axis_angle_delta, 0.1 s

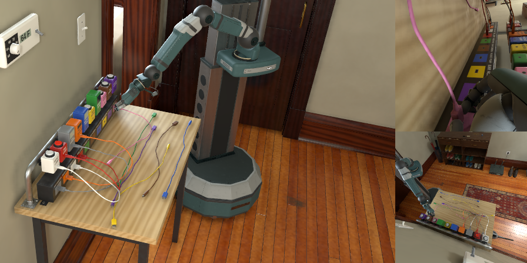R 101 -734 33, -45 -49 -75, 70 -71 4, 5, tips 19 33 107, 18 60 108, 7 45 62. Base. Camera 1899 -1476 1216, -69 47 -55, 49 86 11

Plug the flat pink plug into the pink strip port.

position: -0.4 -0.3 -0.1; rotation: 0.13 -0.06 -0.99 0.3; gripper: 0.0; thumb: 0.1 2.4 -1.5; index: 0.6 -2.4 -1.7; middle: 0.0 0.0 0.0
